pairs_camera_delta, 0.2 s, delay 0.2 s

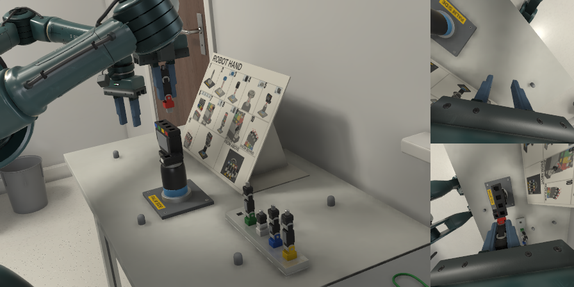R -106 -110 1134, 11 93 36, 90 -24 35, 16. L -227 -61 1387, 10 93 35, -81 -13 57, 40. Base. Camera 567, -10 -93 -36

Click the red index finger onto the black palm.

R: position x=+3 y=+26 z=+10 grip=-8
